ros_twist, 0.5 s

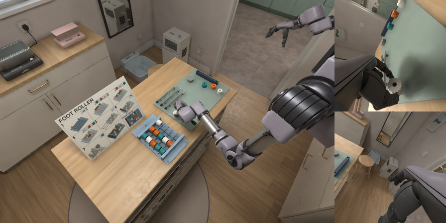R 487 -386 1201, 0 0 -100, 100 0 0, 96, tips 15 -12 123, 26 105 124, 5 106 125, -16 106 122, -40 102 103. L 515 287 896, 42 27 -87, -65 76 -8, 18, tips 14 -23 124, 22 -68 125, 5 -45 63, -12 -42 56, -28 -40 50. Base. Camera -32 679 1837, 50 -29 -81, -50 -86 0

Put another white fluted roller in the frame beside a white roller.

right_twist: {linear: {x: 0.000, y: 0.000, z: 0.000}, angular: {x: 0.00, y: 0.00, z: 0.00}}
right_gripper: {position: 0.096}
right_thumb: {thumb_x: 0.000, thumb_y: 0.000, thumb_z: 0.000}
right_index: {index_x: 0.000, index_y: 0.000, index_z: 0.000}
right_middle: {middle_x: 0.000, middle_y: 0.000, middle_z: 0.000}
right_ring: {ring_x: 0.000, ring_y: 0.000, ring_z: 0.000}
right_little: {little_x: 0.000, little_y: 0.000, little_z: 0.000}
left_twist: {linear: {x: -0.020, y: -0.014, z: -0.024}, angular: {x: -0.26, y: 0.40, z: -0.01}}
left_gripper: {position: 0.003}
left_thumb: {thumb_x: 0.005, thumb_y: 0.000, thumb_z: 0.000}
left_index: {index_x: 0.000, index_y: 0.000, index_z: 0.000}
left_middle: {middle_x: 0.000, middle_y: 0.000, middle_z: 0.000}
left_ring: {ring_x: 0.000, ring_y: -0.002, ring_z: 0.000}
left_little: {little_x: 0.000, little_y: 0.000, little_z: 0.000}
cmd_vel: {linear: {x: 0.000, y: 0.000}, angular: {z: 0.000}}
